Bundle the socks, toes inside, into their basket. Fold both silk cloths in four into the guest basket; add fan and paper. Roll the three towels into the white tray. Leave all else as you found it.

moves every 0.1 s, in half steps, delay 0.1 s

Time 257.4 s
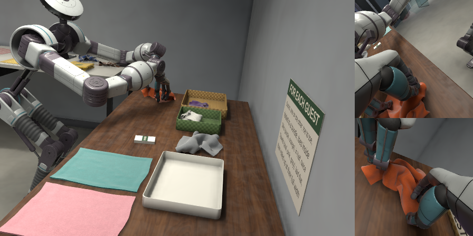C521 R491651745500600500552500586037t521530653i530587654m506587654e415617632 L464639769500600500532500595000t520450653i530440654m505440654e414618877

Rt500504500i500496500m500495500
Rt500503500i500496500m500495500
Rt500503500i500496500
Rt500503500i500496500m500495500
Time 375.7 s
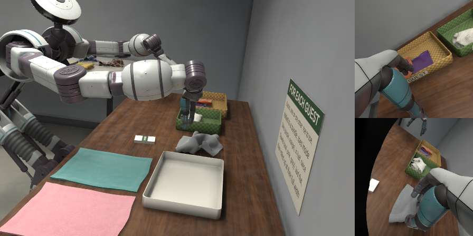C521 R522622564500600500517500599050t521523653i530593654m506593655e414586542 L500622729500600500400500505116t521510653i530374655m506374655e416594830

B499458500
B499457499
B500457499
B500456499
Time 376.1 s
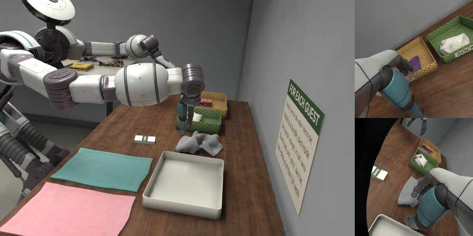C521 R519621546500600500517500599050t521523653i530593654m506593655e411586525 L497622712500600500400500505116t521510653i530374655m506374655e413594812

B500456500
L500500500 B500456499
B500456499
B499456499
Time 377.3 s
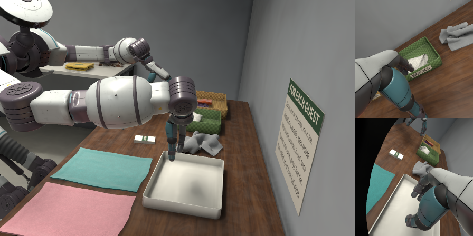C521 R509622490500600500517500598050t521523653i530593654m506593655e400586467 L488621656500600500400500505116t521510653i530374655m506374655e404594755

B499458499
B500459499
B500460499
B500460500
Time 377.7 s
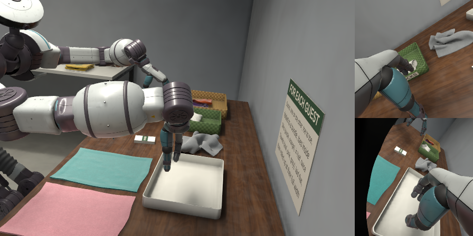C521 R505621473500600500518500598050t521523653i530593654m506593655e397586450 L485621639500600500400500505116t521510653i530374655m506374655e402593738

B500461500
B500461500
B500462499
B500463499
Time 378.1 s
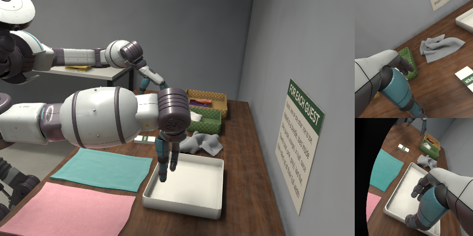C521 R503622457500600500518500598050t521523653i530593654m506593655e394586434 L483621623500600500400500505116t521510653i530374655m506374655e399594722

B500464499
B499465500
B499466500
B500468500
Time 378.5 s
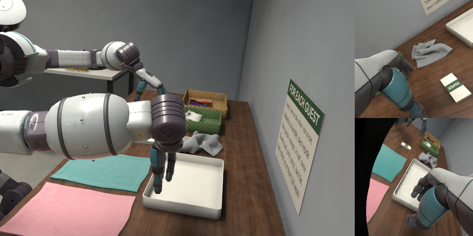C521 R500622445500600500518500598050t521523653i530593654m506593655e392586423 L480622610500600500400500506116t521510653i530374655m506374655e397594711

B500469499
B500470499
B500471499
B500472500
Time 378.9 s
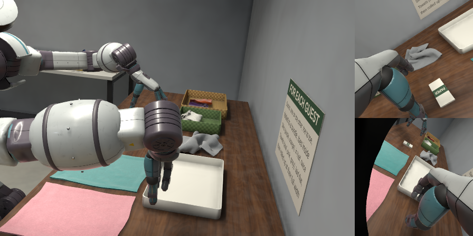C521 R498622430500600500518500598050t521523653i530593654m506593655e389586408 L478621596500600500400500506116t521510653i530374655m506374655e395594695

B500473500
B500475500
B500477499
B500478499
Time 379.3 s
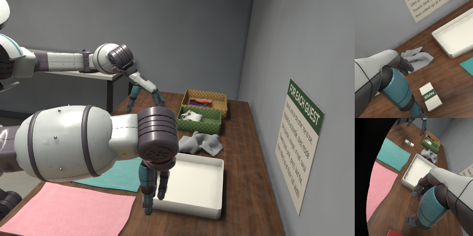C521 R496622420500600500518500598050t521523653i530593654m506593655e387586397 L476621586500600500400500506116t521510653i530374655m506374655e393594685

B500479500
B500480500
B499482500
B499484500
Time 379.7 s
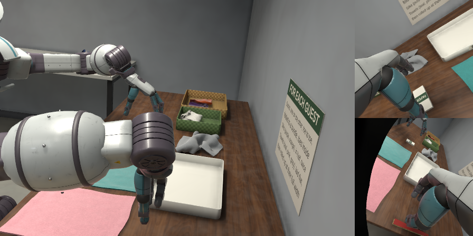C521 R494622412500600500518500598050t521523653i530593654m506593655e385586389 L475621577500600500400500506116t521510653i530374655m506374655e392594677

B500486500
B500487500
B500489500
B500490500
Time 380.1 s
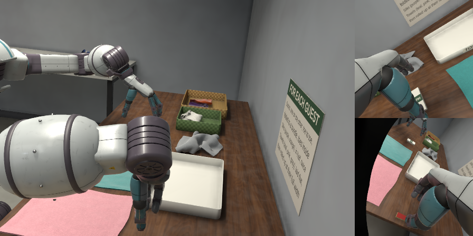C521 R493622406500600500518500598050t521523653i530593654m506593655e384586384 L474622572500600500400500506116t521510653i530374655m506374655e391594672

B500492499
B500494500
B500495500
hold
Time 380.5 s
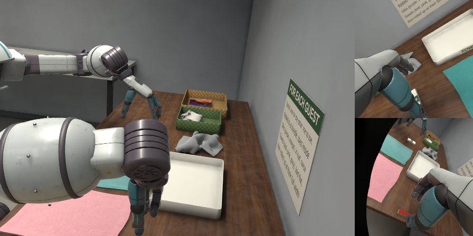C521 R492622404500600500518500598050t521523653i530593654m506593655e384586382 L473621570500600500400500506116t521510653i530374655m506374655e391594669

hold
hold
hold
R508518504t500503500i500498500m500497500 L507518522500498500500
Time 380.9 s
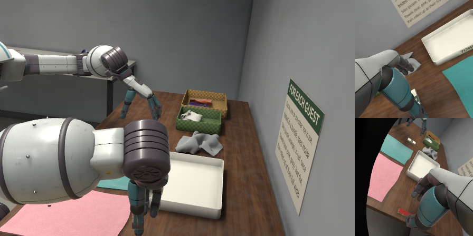C521 R492622403500600500518500598050t521523653i530593654m506593655e384586381 L473621569500600500400500506116t521510653i530374655m506374655e390594669

R518536507t500505500i500496500m500495500 L510536543
R523548510t500504500 L514548557500496500500
R524544512i500499500m500499500 L515546556500496500500
R523544510497498500500t501511498i500494499m500497499 L515546556500496500500
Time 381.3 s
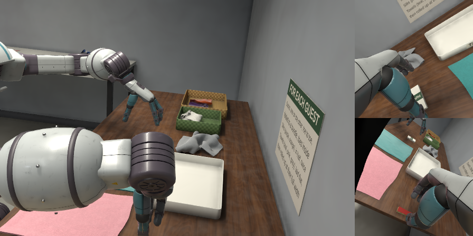C521 R496628405500600500518500598042t521527653i530589654m506589655e386588383 L475628578500600500400500504116t521510653i530374655m506374655e385594672

R522542509t500499500i500501500m500499500 L513544550500496500500
R516542508t501506499i500496499m500497499 L508542534
R510542503t500495501i500502501m500501500 L505540516
R508540501t500497501e503512508 L501540504
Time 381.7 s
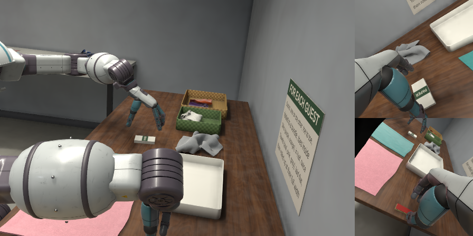C521 R500638406499600499517501598035t522532652i530587654m506587654e391593389 L478638586500600500400500502116t521510653i530374655m506374655e379595676

R507536500e505508506 L498536501
R504522499 L498524501
hold
R500500500
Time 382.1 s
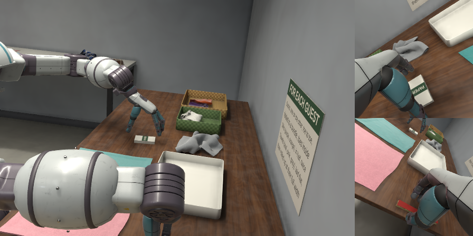C521 R501643406500600499517501598040t521528653i530588655m506588654e392594390 L478643587500600500400500502116t521510653i530374655m506374655e378597676

hold
R500502500 L500502500
R500510500500498500500 L502512499
R500520500 L502522499
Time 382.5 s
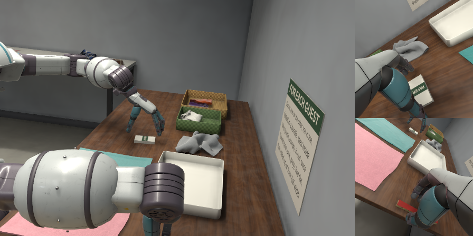C521 R501644406500600499517501599040t521528653i530588655m506588654e392594390 L478644587500600500400500502116t521510653i530374655m506374655e378597676

R502526499500496500500 L503528498500498500500
R502524499 L504526499e503502498
R502516499
R500506500 L500504500
